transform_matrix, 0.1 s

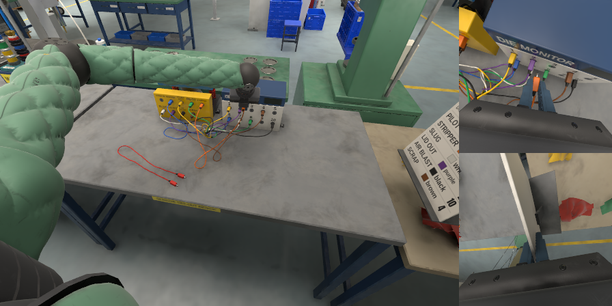R 775 -479 379, -3 20 -98, 13 -97 -20, 4. L 899 232 159, 46 15 -88, 24 -97 -4, 12. Base. Head 19 45. Camera 143 24 668, 66 24 -71, 33 -94 -1
right matrix: 0.991 0.128 -0.030 0.775 0.132 -0.970 0.202 -0.479 -0.003 -0.205 -0.979 0.379; gripper: 0.004
left matrix: 0.855 0.242 0.458 0.899 0.194 -0.970 0.150 0.232 0.481 -0.039 -0.876 0.159; gripper: 0.012
base: 0.000 0.000 0.000
head: 0.340 0.777

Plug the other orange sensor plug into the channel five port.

right matrix: 0.991 0.129 -0.029 0.775 0.132 -0.969 0.209 -0.479 -0.001 -0.211 -0.978 0.382; gripper: 0.000
left matrix: 0.857 0.205 0.472 0.912 0.161 -0.978 0.132 0.171 0.489 -0.037 -0.872 0.154; gripper: 0.006
